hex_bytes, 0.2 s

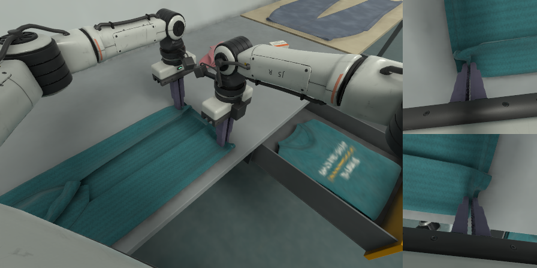R 63 447 368, 0 100 1, 74 0 67, 7. L -76 447 527, 1 100 1, -75 1 -67, 4. Base. Head 20 49. Camera 619, 0 75 66, 100 0 0

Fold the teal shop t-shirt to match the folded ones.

8037F97FD800800800F71800800800800800800F86800800800800800
